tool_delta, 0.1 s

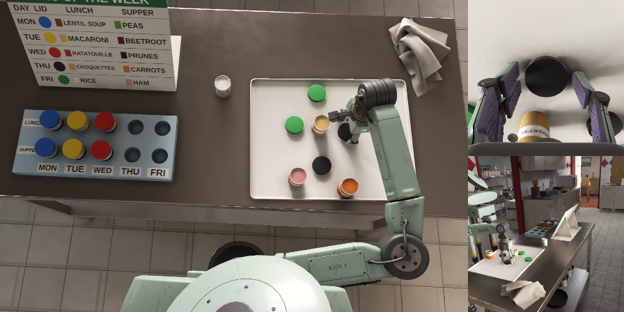R 324 1105 385, 0 100 0, 8 0 -100, 66. Base. Camera 1129, -1 96 27, 100 1 0

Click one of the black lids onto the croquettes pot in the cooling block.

R500500500500500500474 B500500500
